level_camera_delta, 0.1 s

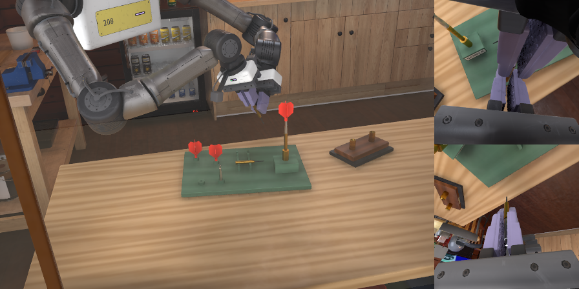R 62 449 1134, 38 90 19, -84 26 47, 7. L 86 487 1155, -20 70 -69, -83 25 50, 7. Base. Camera 620, -3 46 89, 100 6 0

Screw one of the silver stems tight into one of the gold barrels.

R500499499501502500507 L500500500500500500493
